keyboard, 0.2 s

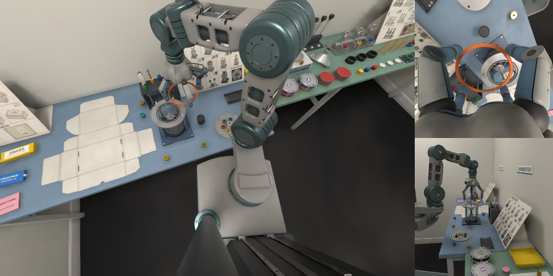R -102 510 435, 0 100 0, -89 0 -46, 121, tips 0 -69 157, 70 0 157, 0 71 158, -70 0 158. Base. Camera 756, 0 92 40, 100 0 0

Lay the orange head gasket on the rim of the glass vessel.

> a38 r5 s23 e4 x15
